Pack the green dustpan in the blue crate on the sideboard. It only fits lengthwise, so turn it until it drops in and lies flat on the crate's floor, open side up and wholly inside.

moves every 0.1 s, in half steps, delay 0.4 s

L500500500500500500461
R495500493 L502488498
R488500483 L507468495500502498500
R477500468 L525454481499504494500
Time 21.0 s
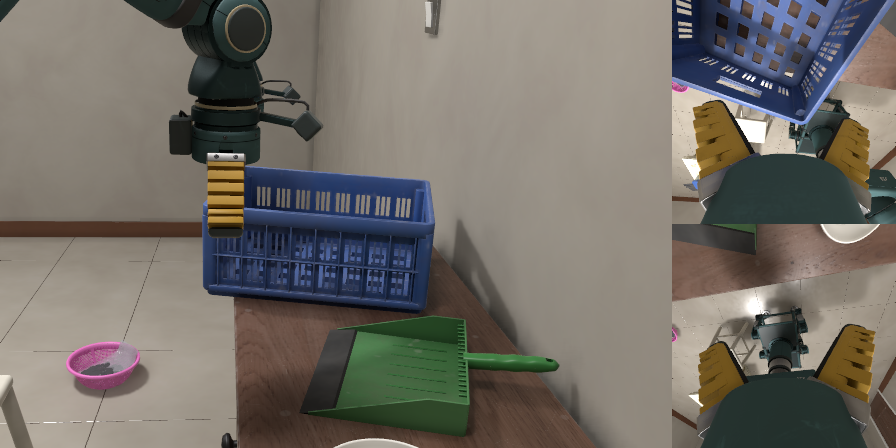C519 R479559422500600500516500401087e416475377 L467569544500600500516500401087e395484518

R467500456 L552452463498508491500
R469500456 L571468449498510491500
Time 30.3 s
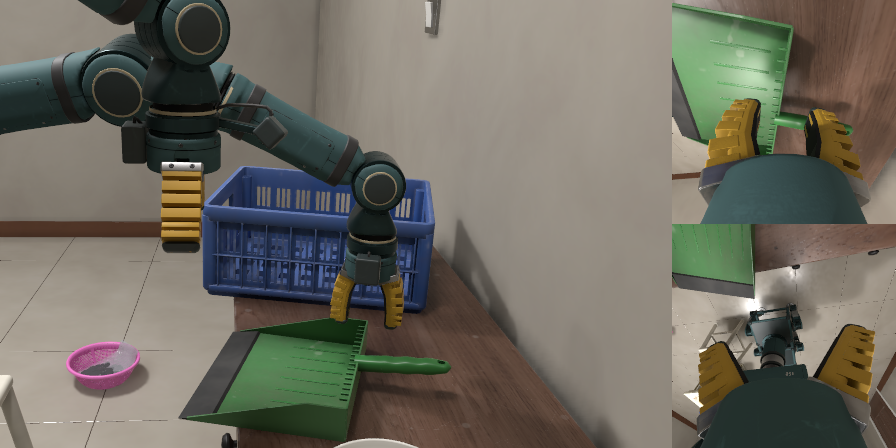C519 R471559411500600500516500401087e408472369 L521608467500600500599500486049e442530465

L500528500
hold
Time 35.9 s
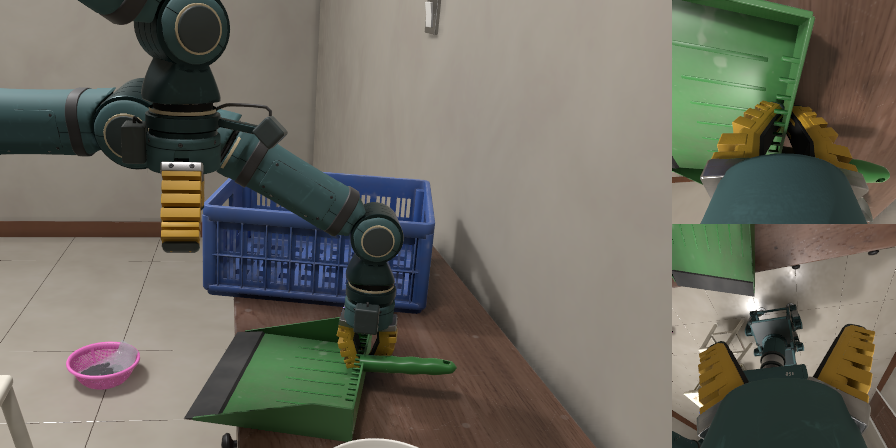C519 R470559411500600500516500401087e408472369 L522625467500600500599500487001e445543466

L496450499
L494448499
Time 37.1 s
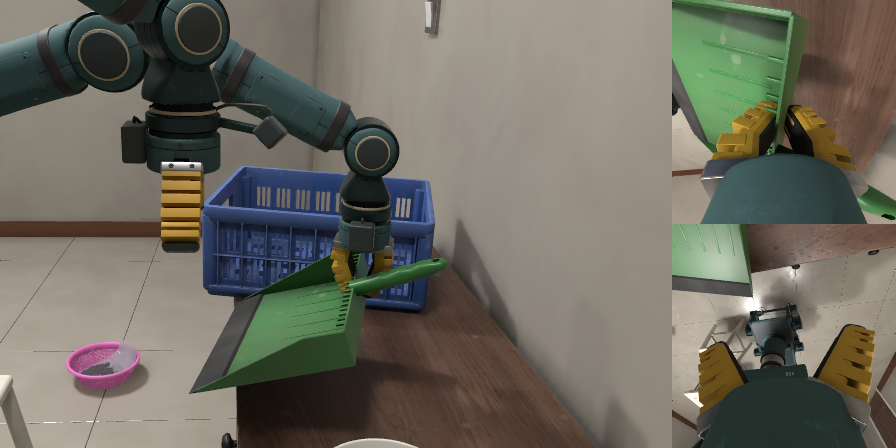C519 R471559411500600500516500401087e408472369 L519595467501600500599499487001e439519465

L500452500500522498500
L498432500500536498500
L498422500500548498500
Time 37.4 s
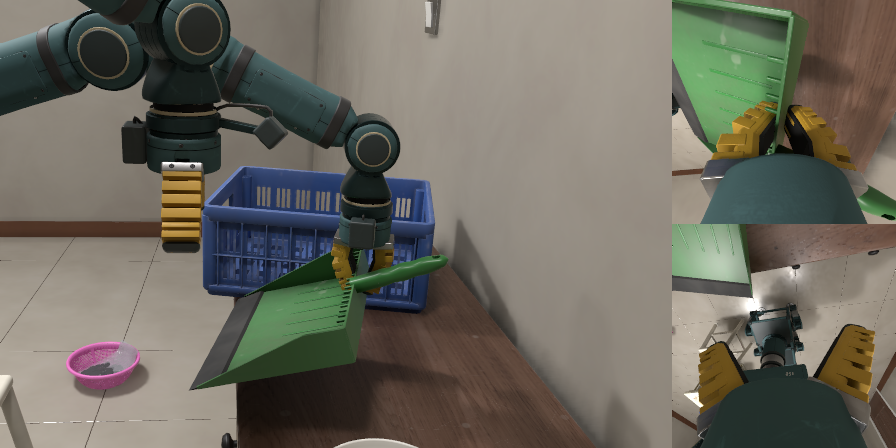C519 R471559411500600500516500401087e408472369 L519595467500600500599500487001e438519465

L500418500501554496500
L500416500501554494500
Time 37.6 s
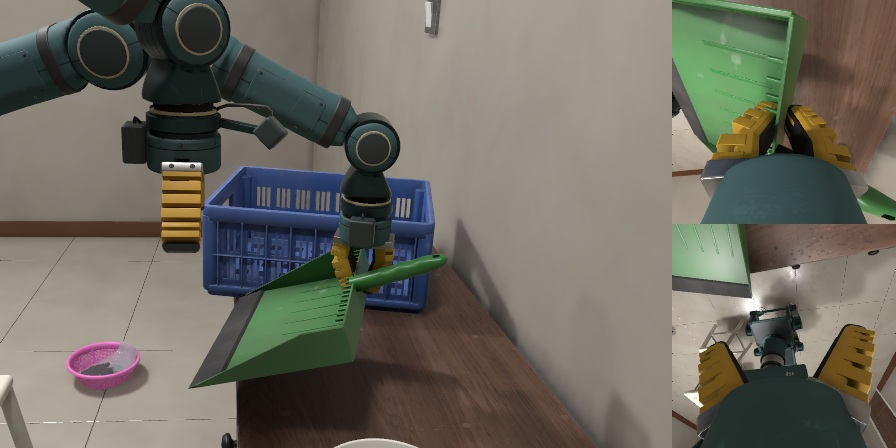C519 R471559411500600500516500401087e408472369 L519593467501600500599499484001e438518465

L498416500503554497500
L499418504505554497500
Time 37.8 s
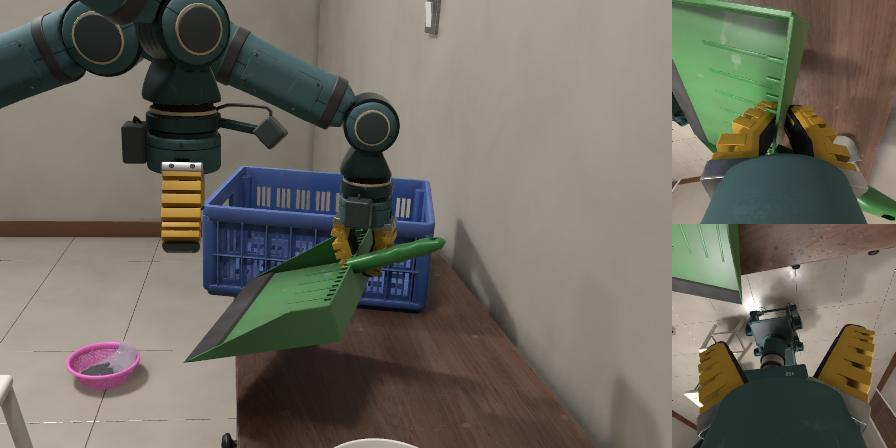C519 R471559411500600500516500401087e408472369 L519586467502600500596498471001e436514465

L494424519505554497500
L488434534505554497500
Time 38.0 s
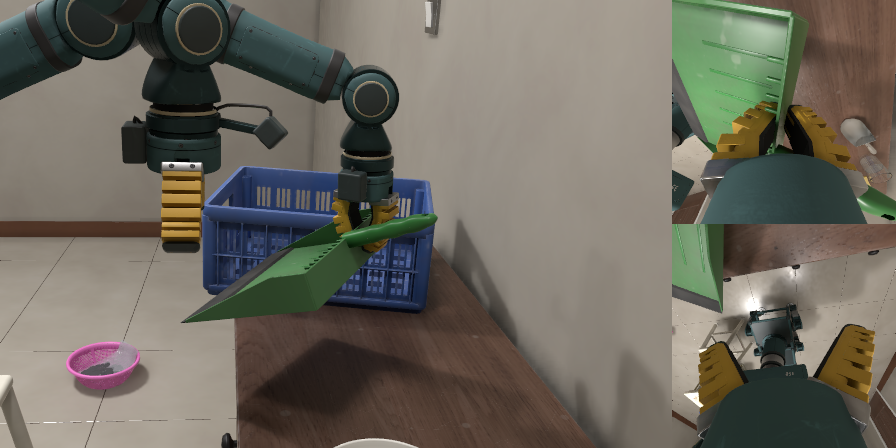C519 R471559411500600500516500401087e408472369 L519577467504600500587496451001e434509467

L481456557505554495500
L478480571505554495500
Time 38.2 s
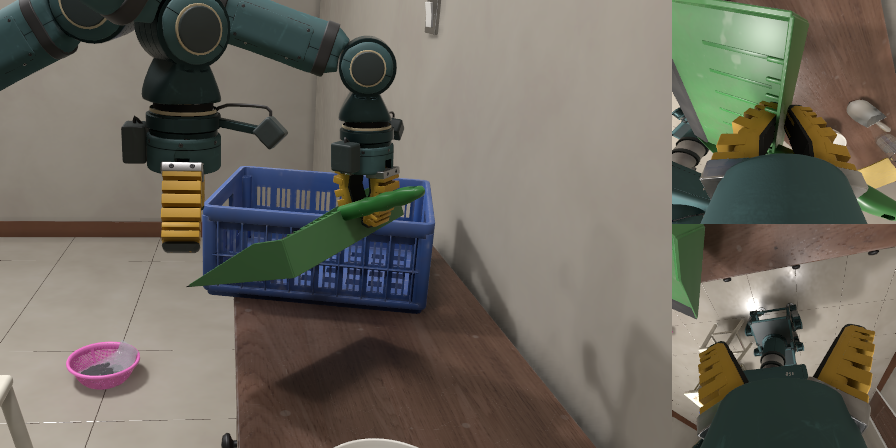C519 R471559411500600500516500401087e408472369 L519568467506600500575495435001e432505468

L476494579507554497500
L474498576509552498500
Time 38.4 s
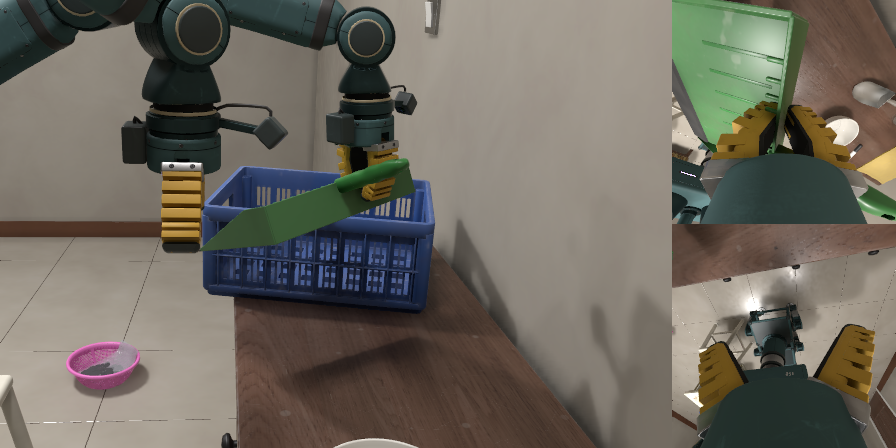C519 R471559411500600500516500401087e408472369 L518560468508600500560495420001e430502471

L474498576509552496500
L474498576509552496500
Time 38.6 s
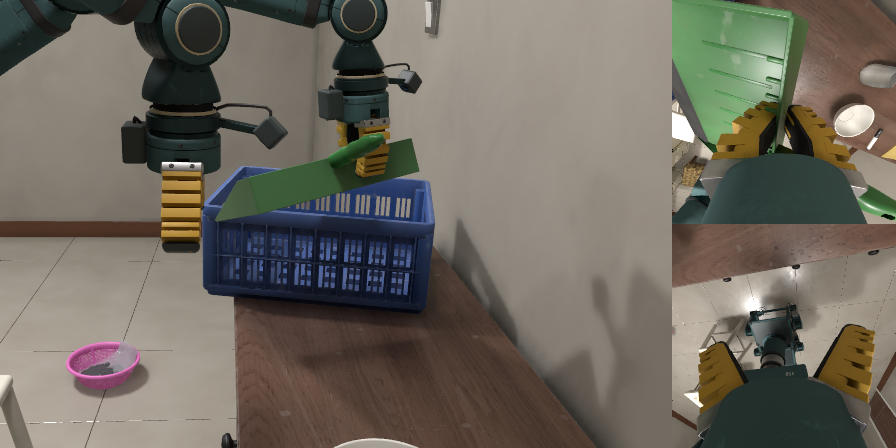C519 R471559411500600500516500401087e408472369 L516554476511599500537496407001e425495478

L473498580511554496500
L476498579511554496500
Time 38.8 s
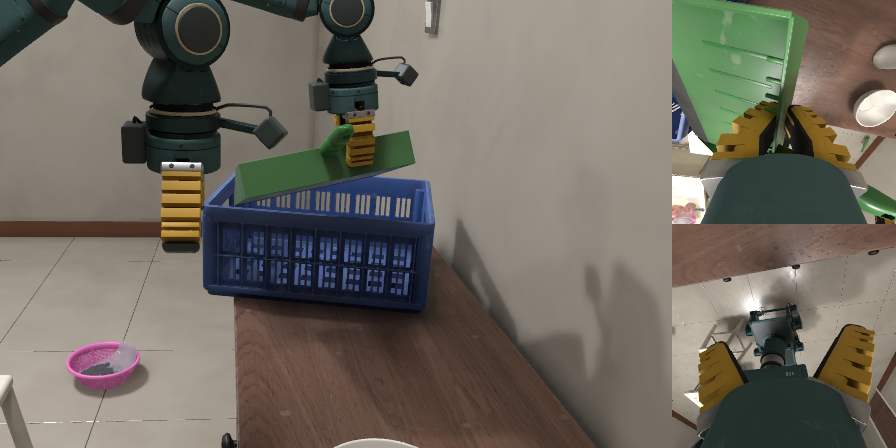C519 R471559411500600500516500401087e408472369 L514554483512599500522497402001e424494481

L474498578512554494500
L474498578513552495500
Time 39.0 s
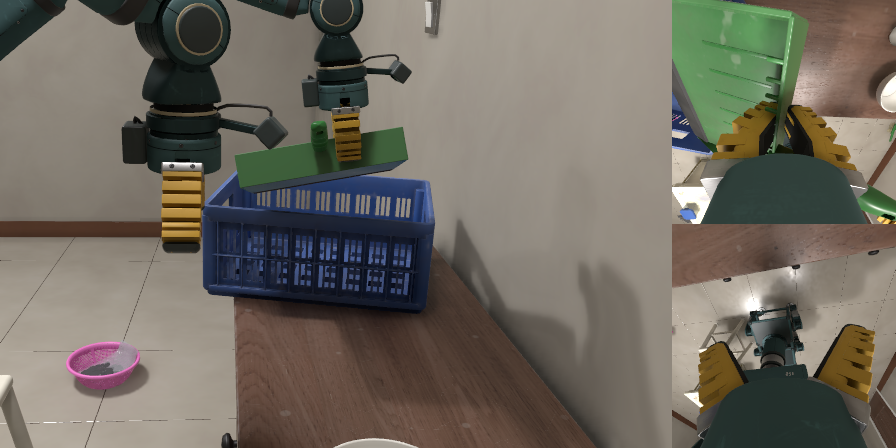C519 R471559411500600500516500401087e408472369 L510554493515599500496501400001e419490489

L474498578513552495500e473492537
L476498579513552495500e475494537
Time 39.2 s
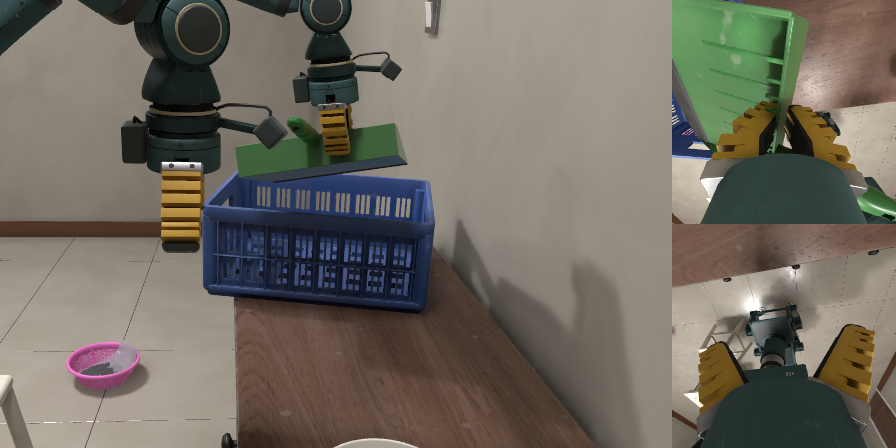C519 R471559411500600500516500401087e408472369 L508554500516599501481504402001e417489492

L474498578515552495500
L474498578517552496500
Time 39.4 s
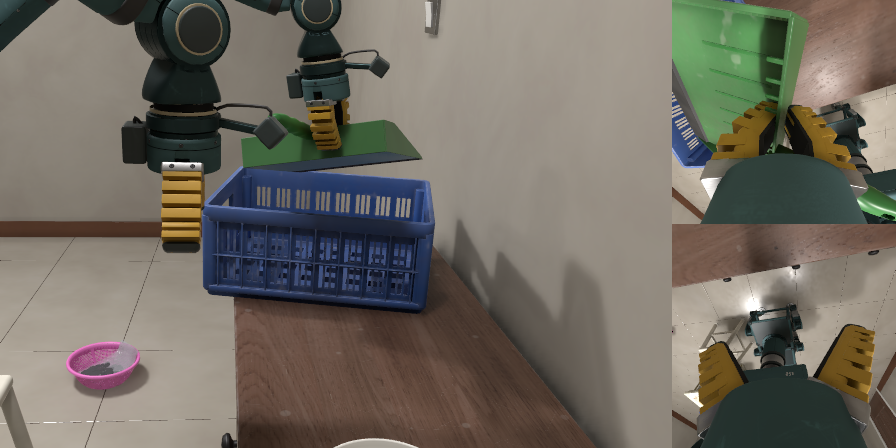C519 R471559411500600500516500401087e408472369 L505554511519598501457509410001e413487500

L475506574515552495500
L477516573515554495500
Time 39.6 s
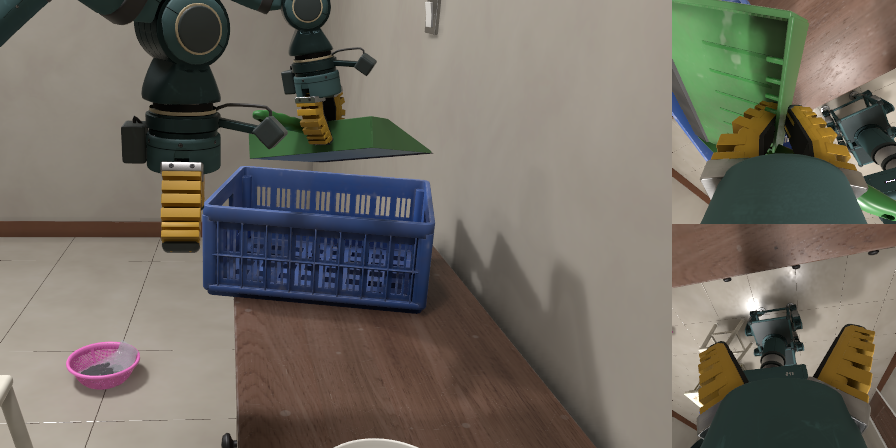C519 R471559411500600500516500401087e408472369 L503554517521598501444513418001e411487502

L480534567517552496500
L483552556518552494500
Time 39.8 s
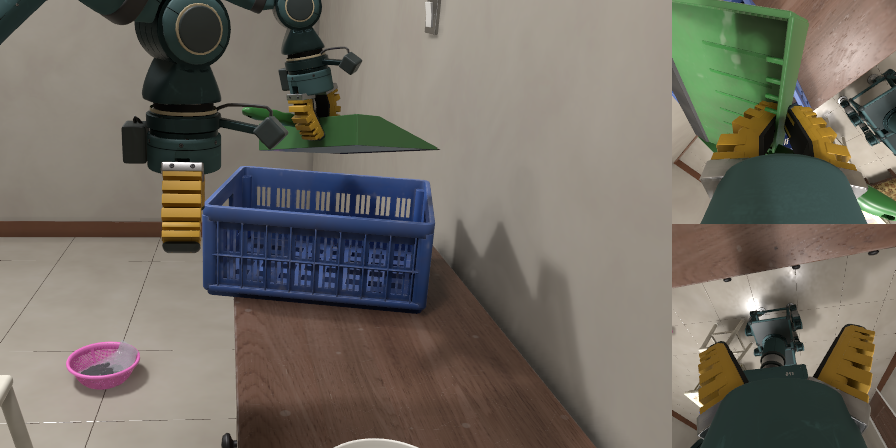C519 R471559411500600500516500401087e408472369 L500554526523597502429518432001e408487507

L486566544518552494500
L487570538517550496500
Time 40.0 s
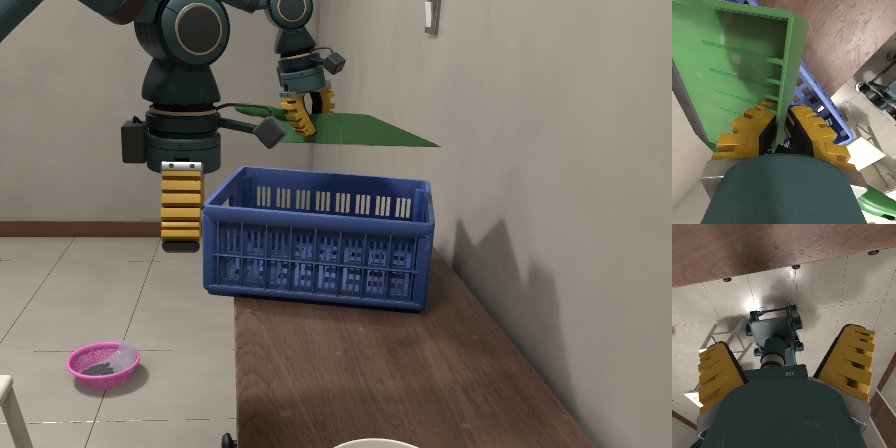C519 R471559411500600500516500401087e408472369 L497554534525597502417523449001e405487511

L489562530513538497500
L493550523509522496500
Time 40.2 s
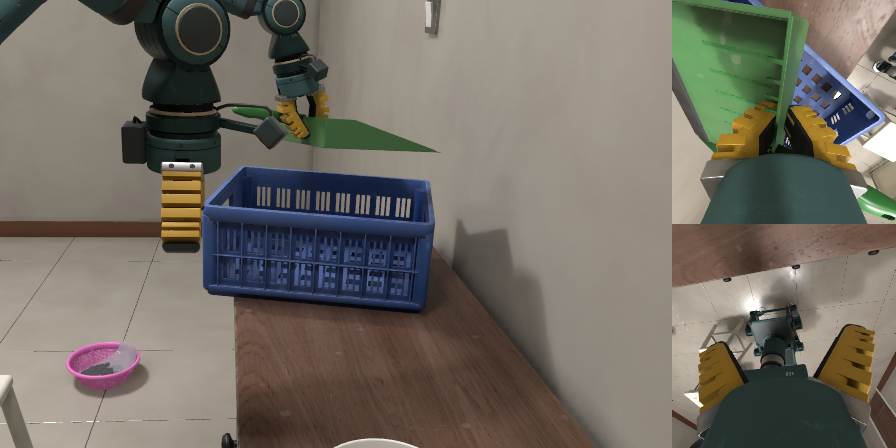C519 R471559411500600500516500401087e408472369 L494559543527596503408527473001e403489518

L495526511505510497500
L498506502
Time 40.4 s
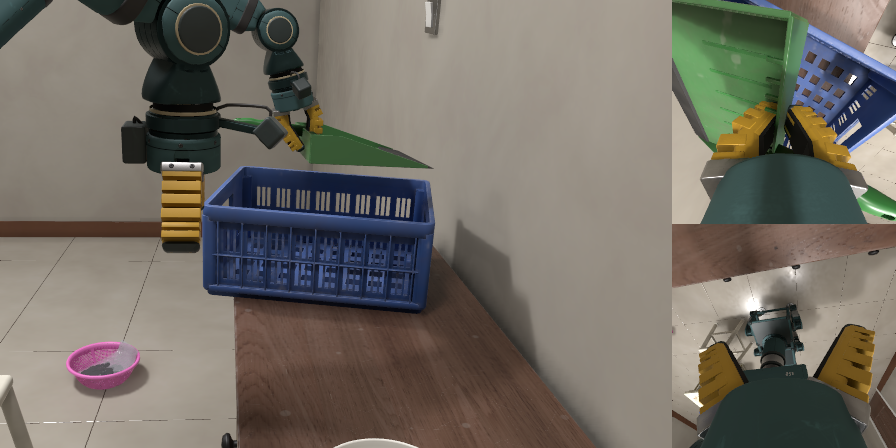C519 R471559411500600500516500401087e408472369 L493567548530595503405530494001e403492521

hold
hold
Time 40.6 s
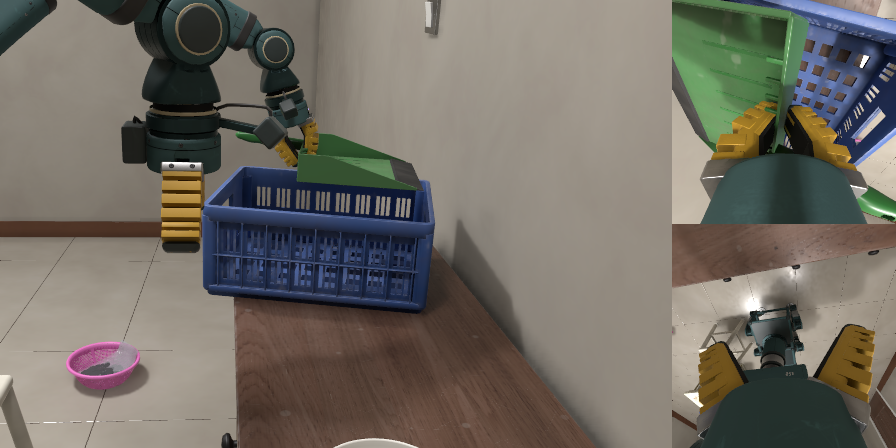C519 R471559411500600500516500401087e408472369 L492573550530595503405530505001e403493523

L500518500501500496500
L500540498
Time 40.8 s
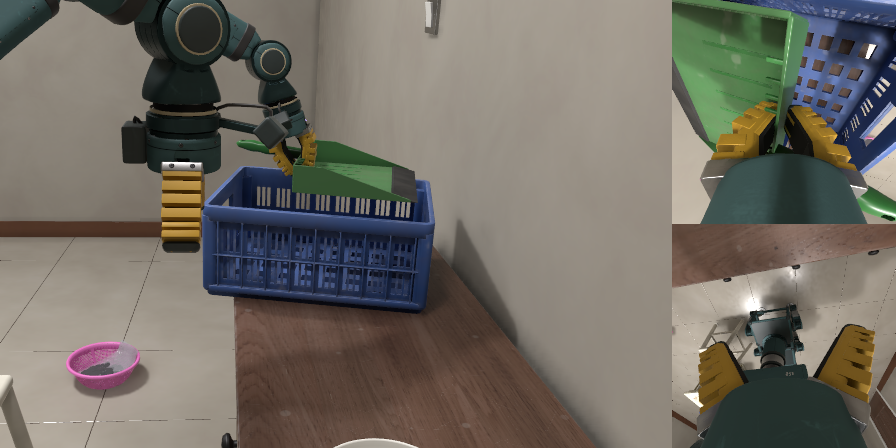C519 R471559411500600500516500401087e408472369 L491576552531595503405531510001e404495524

L500566498503500497500
L500584500
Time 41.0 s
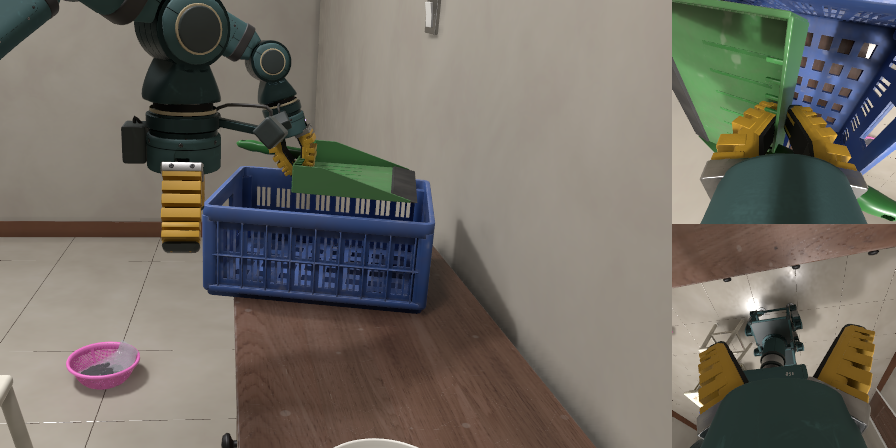C519 R471559411500600500516500401087e408472369 L491576552531595503405531510001e404495524

L498596500
L500596500
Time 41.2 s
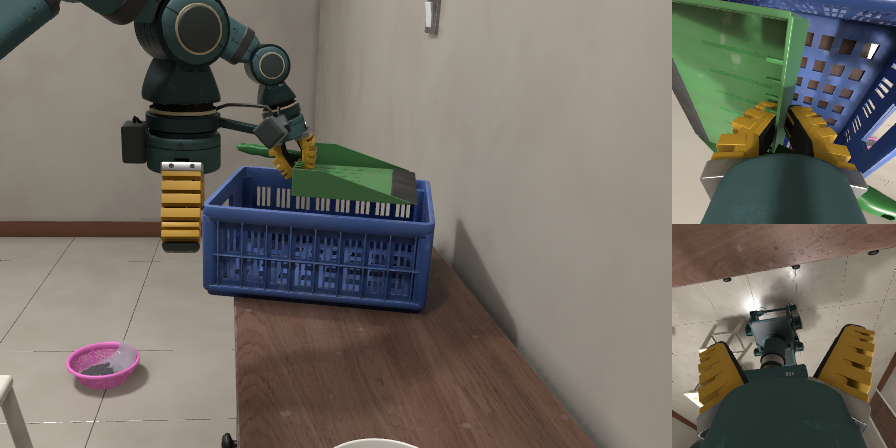C519 R470559411500600500516500401087e408472369 L491579552532595503406531510001e404495525

L498596500
L498594500
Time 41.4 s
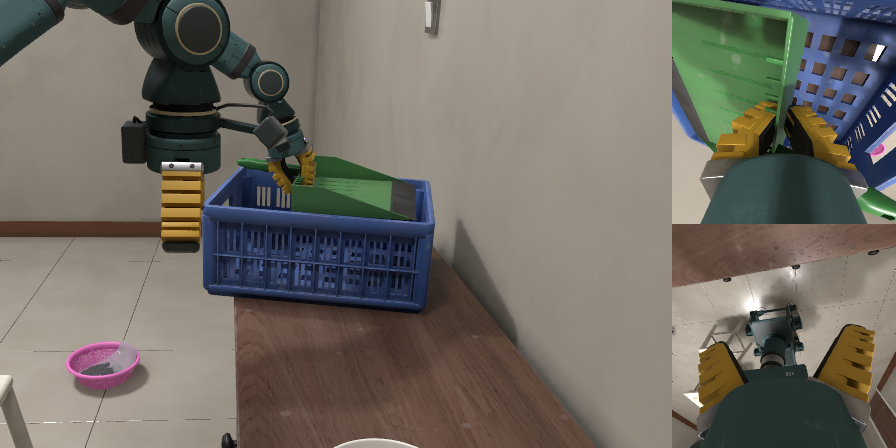C519 R471559411500600500516500401087e408472369 L492590552533594504406532510001e407500526

L500580500
L500560500
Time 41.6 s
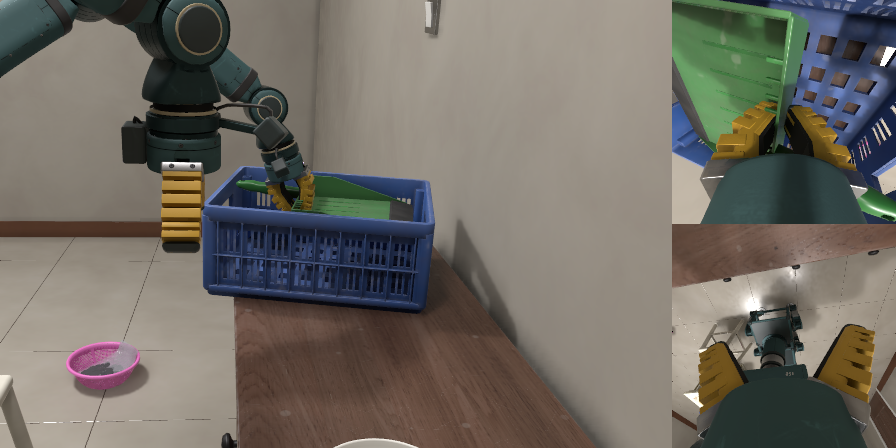C519 R471559411500600500516500401087e408472369 L491598551532594504406532511001e409502527

L500540500
L500524500
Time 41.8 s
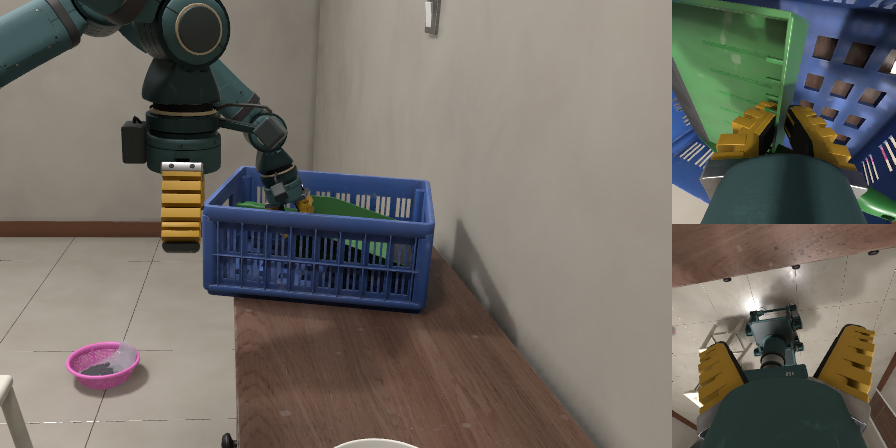C519 R471559411500600500516500401087e408472369 L491611551532595504406532510001e414511529

L500512500
hold
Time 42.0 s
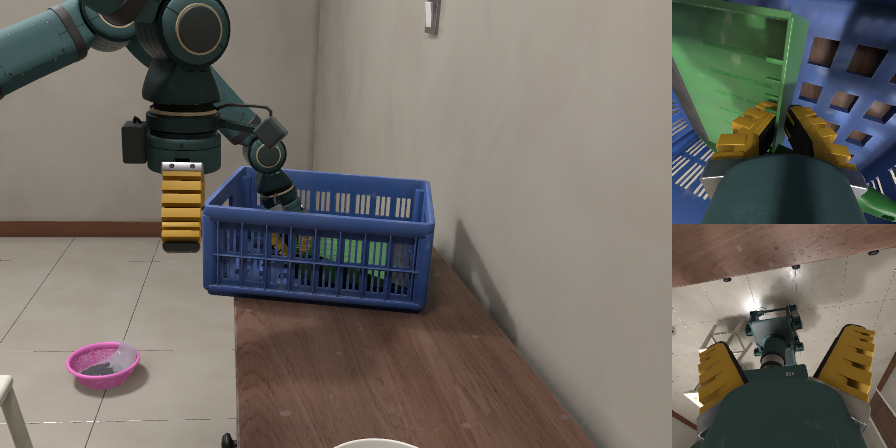C519 R471559411500600500516500401087e408472369 L491619552532594504406532511001e416516530

hold
L500500500498502500522
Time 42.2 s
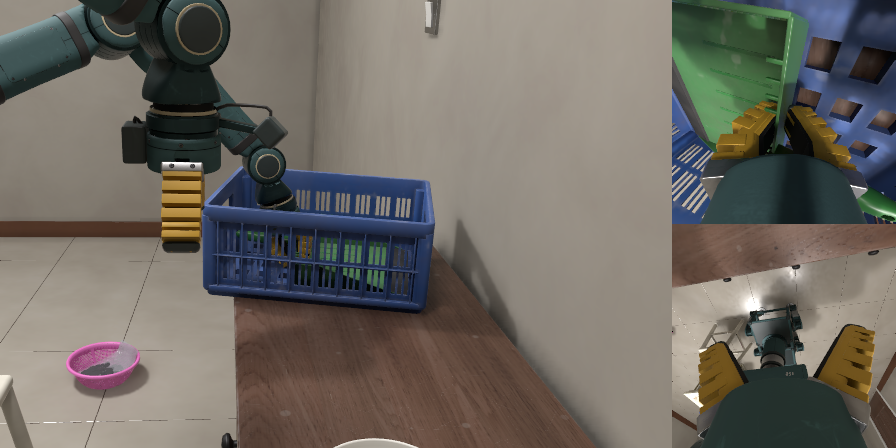C519 R471559411500600500516500401087e408472369 L491621552533594504406532511001e416517530

hold
hold
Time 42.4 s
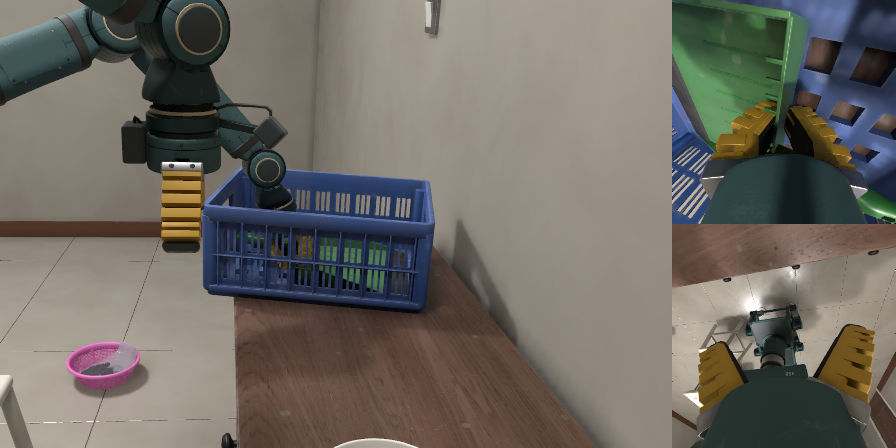C519 R471559411500600500516500401087e408472369 L491622552533594505406532511002e417518531

hold
hold
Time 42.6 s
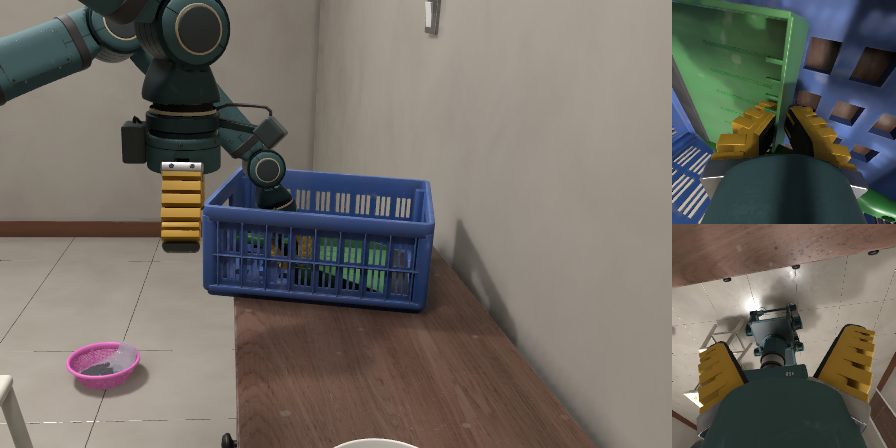C519 R471559411500600500516500401087e408472369 L491622552533594504406532511002e417518531

hold
L498490500500500500518
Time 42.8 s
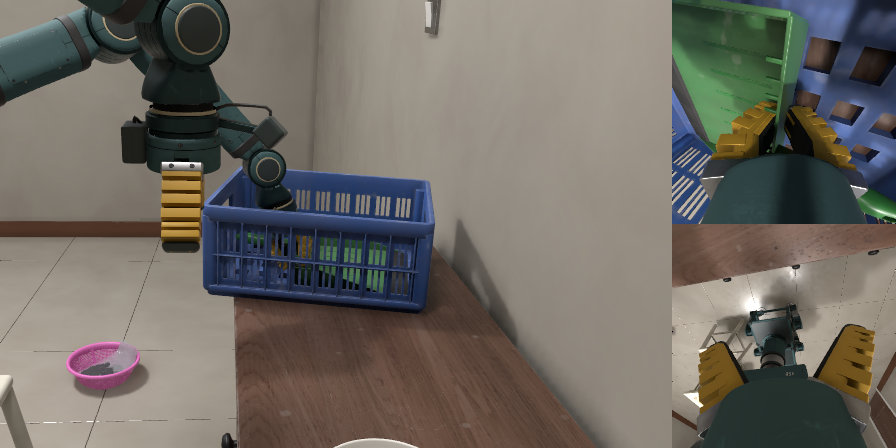C519 R471559411500600500516500401087e408472369 L491622552532595504406532511003e417519531

L500474500
L500452500e493466486
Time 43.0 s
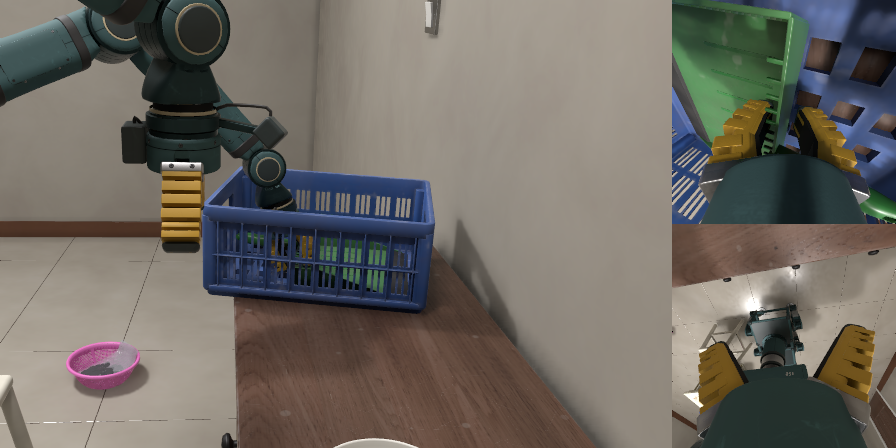C519 R471559411500600500516500401087e408472369 L492622552533594504406532511030e417519531

L500430500e483452484
L500414498e474446486
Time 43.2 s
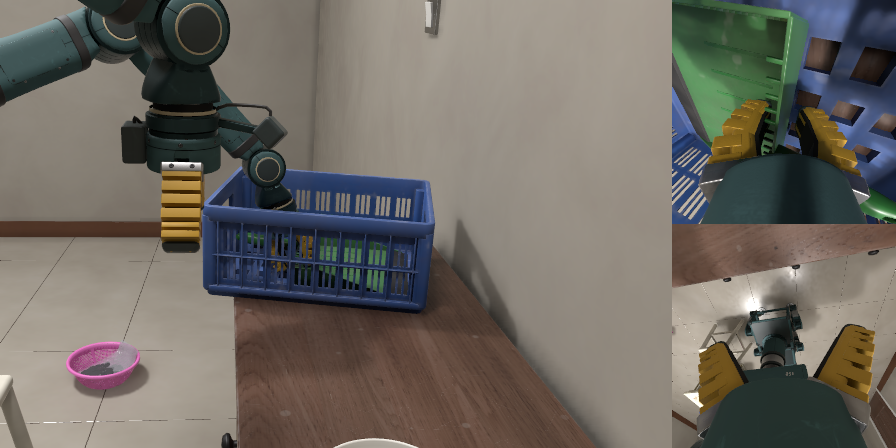C519 R471559411500600500516500401087e408472369 L491622552533594503406532511036e416519531

L500410500e472448487
L500404500e470450487
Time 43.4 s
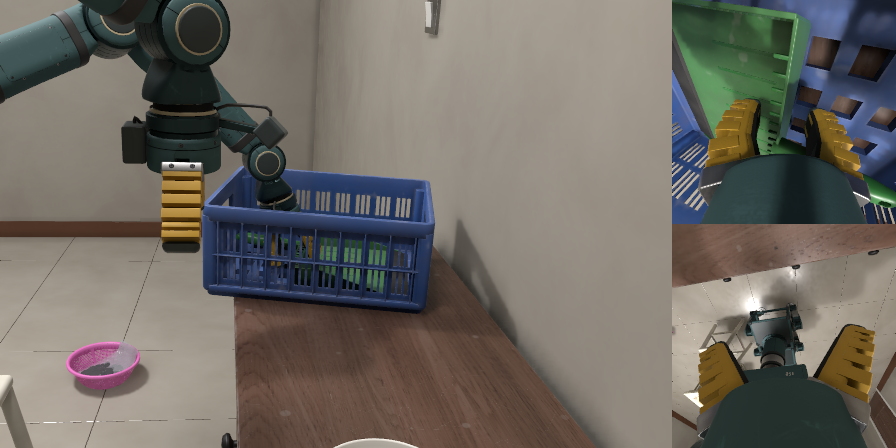C519 R471559411500600500516500401087e408472369 L491617552533594504406532511049e415514530

L500404500e470452487
L500408498e472460487
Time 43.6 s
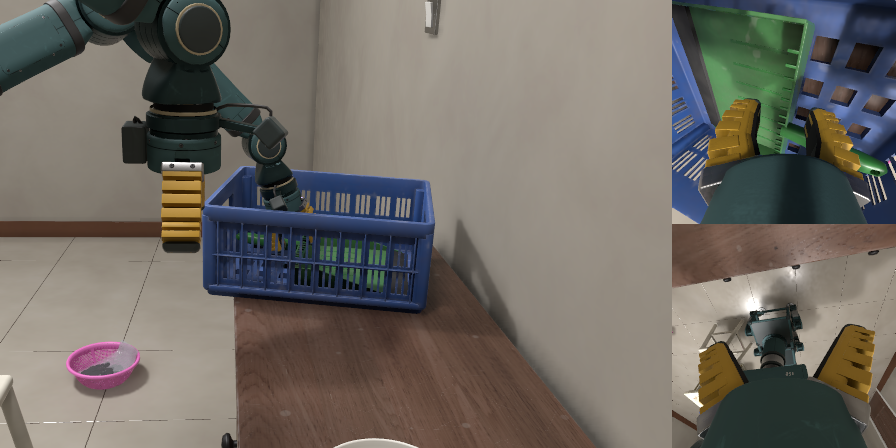C519 R471559411500600500516500401087e408472369 L491610552533594504406532511049e414511529

L502408500
L500424502
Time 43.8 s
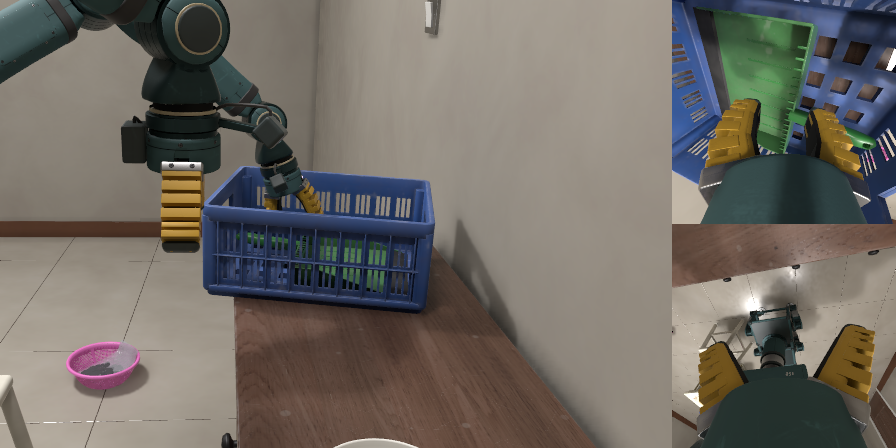C519 R471559411500600500516500401087e408472369 L491599552533594504406532511049e411506528

L500442500
L500466500
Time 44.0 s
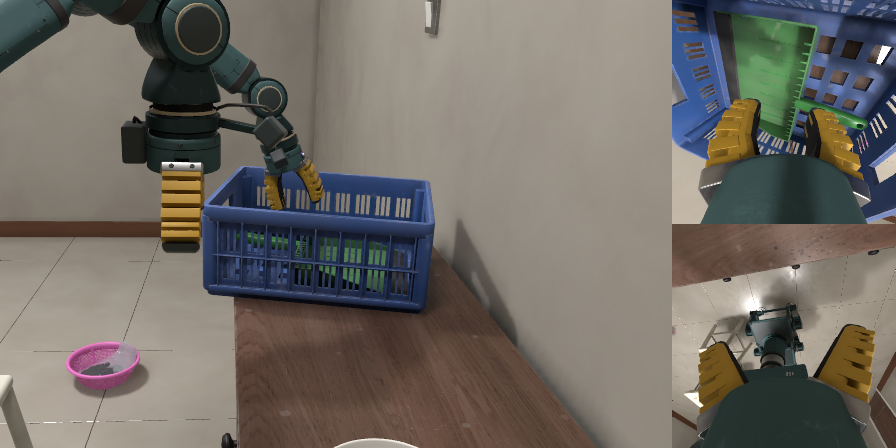C519 R471559411500600500516500401087e408472369 L491586551533594504406533511049e406498526

L502486500
hold
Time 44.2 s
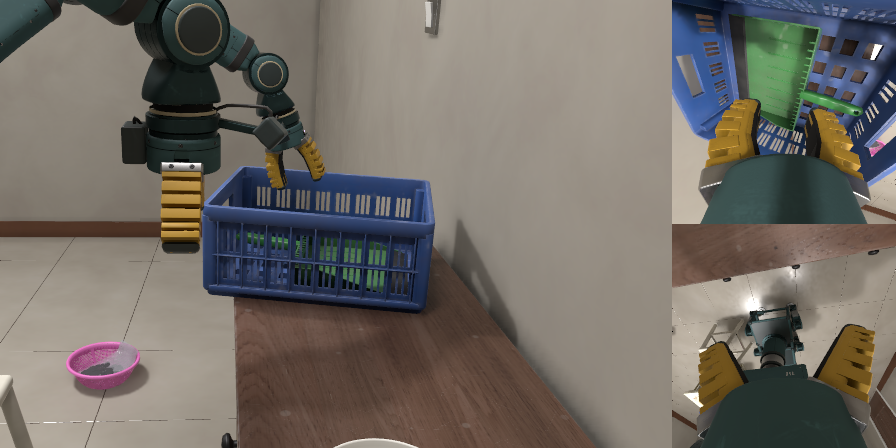C519 R471559411500600500516500401087e408472369 L491579552533594504406532511049e404496525

hold
L500500500
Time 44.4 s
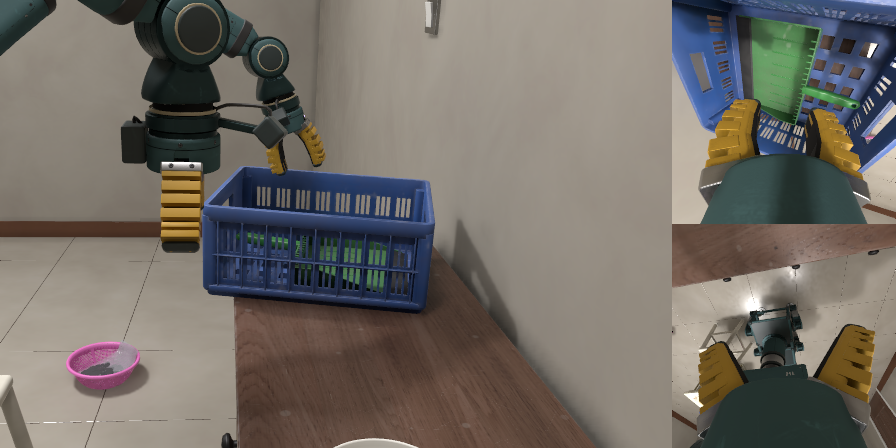C519 R470559411500600500516500401087e408472369 L491573551533594504406532511049e403494524

hold
hold
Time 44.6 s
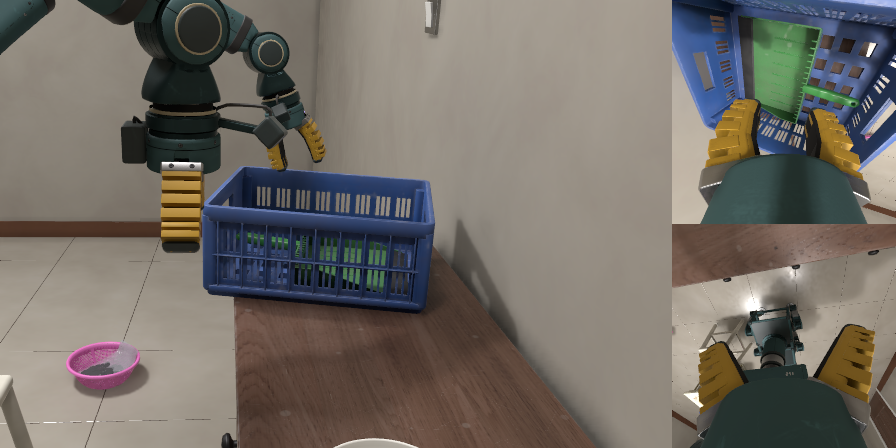C519 R471559411500600500516500401087e408472369 L491572552533594504406532511049e402493524

hold
hold
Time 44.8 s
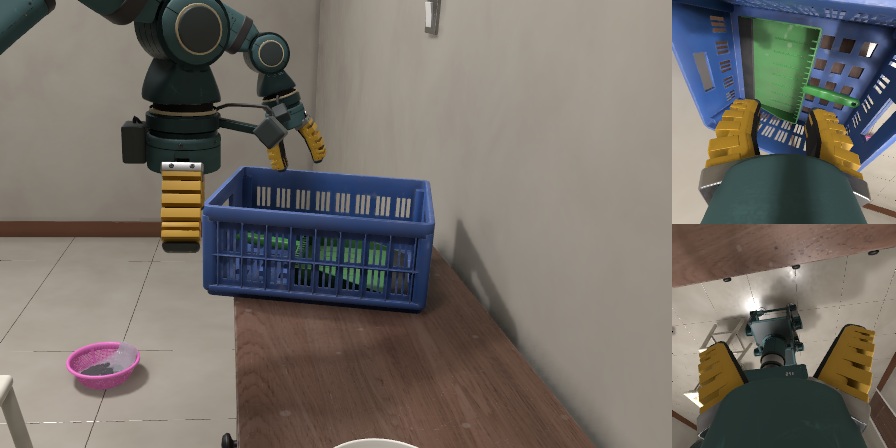C519 R471559411500600500516500401087e408472369 L491573552533594503406532511049e402493524

hold
hold
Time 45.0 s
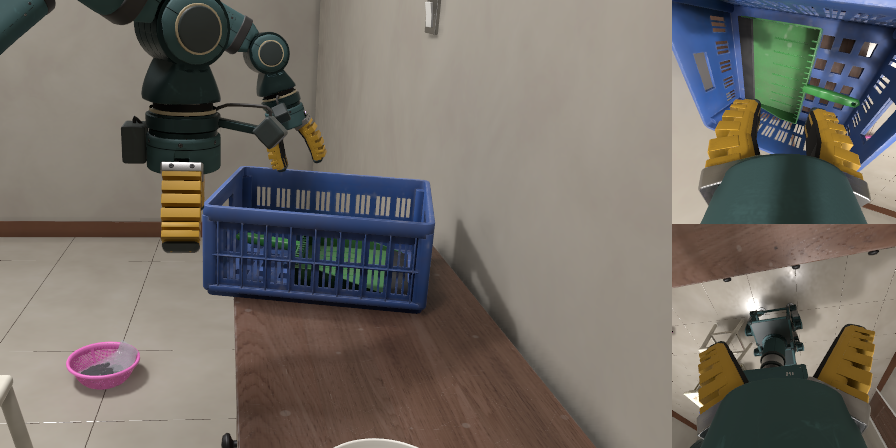C519 R471559411500600500516500401087e408472369 L491572552533594503406532511049e402493524

hold
hold
